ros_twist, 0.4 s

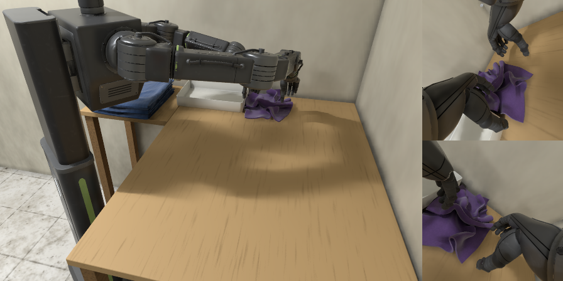R 688 -193 107, 0 0 -100, 88 47 0, 62, tips 13 2 105, 18 77 105, 4 76 105, -11 78 103, -23 76 91. L 599 -93 107, 0 0 -100, -100 -5 0, 62, tips 12 -2 104, 18 -76 106, 3 -76 105, -11 -77 103, -23 -78 90. Base. Camera -236 -897 612, 52 66 -54, 79 -61 0

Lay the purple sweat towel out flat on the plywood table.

right_twist: {linear: {x: 0.003, y: 0.005, z: -0.026}, angular: {x: 0.01, y: 0.00, z: -0.02}}
right_gripper: {position: 0.056}
right_thumb: {thumb_x: 0.002, thumb_y: 0.012, thumb_z: 0.000}
right_index: {index_x: 0.000, index_y: -0.009, index_z: 0.000}
right_middle: {middle_x: 0.000, middle_y: -0.005, middle_z: 0.000}
right_ring: {ring_x: 0.000, ring_y: -0.008, ring_z: 0.000}
right_little: {little_x: 0.000, little_y: -0.008, little_z: 0.000}
left_twist: {linear: {x: 0.003, y: -0.003, z: -0.019}, angular: {x: 0.00, y: 0.00, z: -0.06}}
left_gripper: {position: 0.053}
left_thumb: {thumb_x: 0.003, thumb_y: -0.025, thumb_z: 0.000}
left_index: {index_x: 0.000, index_y: 0.010, index_z: 0.000}
left_middle: {middle_x: 0.000, middle_y: 0.007, middle_z: 0.000}
left_ring: {ring_x: 0.000, ring_y: 0.010, ring_z: 0.000}
left_little: {little_x: 0.000, little_y: 0.006, little_z: 0.003}
cmd_vel: {linear: {x: 0.000, y: 0.000}, angular: {z: 0.000}}
